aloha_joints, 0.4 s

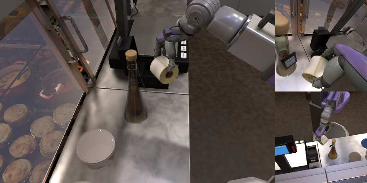R joints 71 109 83 -9 -78 34, 248 -602 198, 18 7 -98, -21 -97 -10, 62, tips 15 8 123, 21 85 123, 4 85 123, -12 85 120, -28 79 107. Torso joints 646. Camera 659 -198 650, -41 -56 -72, -78 63 -4
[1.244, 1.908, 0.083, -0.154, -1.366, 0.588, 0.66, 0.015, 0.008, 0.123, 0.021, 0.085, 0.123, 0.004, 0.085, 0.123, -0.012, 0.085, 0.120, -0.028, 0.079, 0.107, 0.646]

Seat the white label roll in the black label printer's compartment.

[1.229, 1.878, 0.131, -0.381, -1.433, 0.845, 0.50, 0.016, 0.020, 0.121, 0.021, 0.074, 0.123, 0.004, 0.082, 0.123, -0.012, 0.083, 0.120, -0.028, 0.079, 0.107, 0.646]
